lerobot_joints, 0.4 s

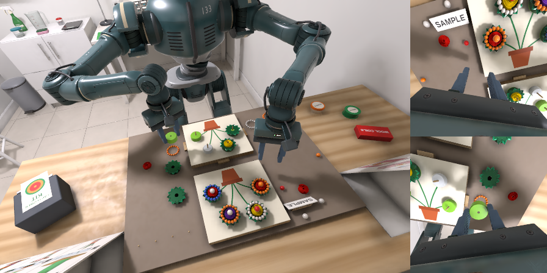R joints 78 42 -76 111 -96 98 43, 419 -153 110, 0 0 -100, 42 -91 0, 39. L joints 85 24 -86 70 -97 86 20, 578 123 93, 8 -4 -100, -44 -90 0, 43. Torso joints 368. Base. Camera 875 -102 568, -67 9 -74, 23 97 -9
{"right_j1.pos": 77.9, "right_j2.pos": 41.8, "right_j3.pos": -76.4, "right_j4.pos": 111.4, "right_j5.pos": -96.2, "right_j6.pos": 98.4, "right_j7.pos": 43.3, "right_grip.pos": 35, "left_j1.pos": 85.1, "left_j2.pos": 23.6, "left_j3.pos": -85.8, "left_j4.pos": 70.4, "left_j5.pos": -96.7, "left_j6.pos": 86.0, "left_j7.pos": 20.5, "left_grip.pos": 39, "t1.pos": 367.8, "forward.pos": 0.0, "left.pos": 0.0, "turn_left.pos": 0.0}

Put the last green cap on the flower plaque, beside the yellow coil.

{"right_j1.pos": 80.1, "right_j2.pos": 25.3, "right_j3.pos": -77.6, "right_j4.pos": 100.0, "right_j5.pos": -97.3, "right_j6.pos": 99.5, "right_j7.pos": 47.9, "right_grip.pos": 27, "left_j1.pos": 83.6, "left_j2.pos": 19.1, "left_j3.pos": -84.9, "left_j4.pos": 46.5, "left_j5.pos": -97.6, "left_j6.pos": 80.1, "left_j7.pos": 8.1, "left_grip.pos": 39, "t1.pos": 367.8, "forward.pos": -0.1, "left.pos": 0.1, "turn_left.pos": 0.0}
